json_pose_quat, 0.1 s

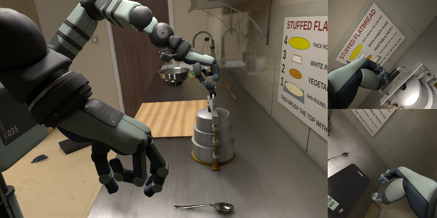R 470 -268 235, 0 0 -100, 100 0 0, 34, tips 12 16 105, 20 62 105, 6 63 105, -8 34 55. L 606 176 234, 21 -1 -98, -98 0 -21, 0, tips 13 -35 103, 19 -45 104, 5 -43 103, -8 -33 55. Base. Camera 549 -501 418, -12 93 -35, 99 9 -9
{"right": {"position": [0.470, -0.268, 0.235], "rotation": [0.000, -0.707, -0.708, -0.001], "gripper": 0.034, "thumb": [0.012, 0.016, 0.105], "index": [0.020, 0.062, 0.105], "middle": [0.006, 0.063, 0.105], "ring": [-0.008, 0.034, 0.055]}, "left": {"position": [0.606, 0.176, 0.234], "rotation": [0.071, -0.703, 0.703, -0.079], "gripper": 0.000, "thumb": [0.013, -0.035, 0.103], "index": [0.019, -0.045, 0.104], "middle": [0.005, -0.043, 0.103], "ring": [-0.008, -0.033, 0.055]}, "base": [0.000, 0.000, 0.000]}

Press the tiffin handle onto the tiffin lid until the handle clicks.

{"right": {"position": [0.474, -0.268, 0.233], "rotation": [0.001, -0.707, -0.708, 0.000], "gripper": 0.033, "index": [0.020, 0.063, 0.105]}, "left": {"position": [0.612, 0.176, 0.231], "rotation": [0.071, -0.703, 0.703, -0.078], "gripper": 0.008, "thumb": [0.012, -0.030, 0.104], "index": [0.020, -0.053, 0.107], "middle": [0.005, -0.049, 0.105], "ring": [-0.008, -0.033, 0.056]}, "base": [0.000, 0.000, -0.001]}
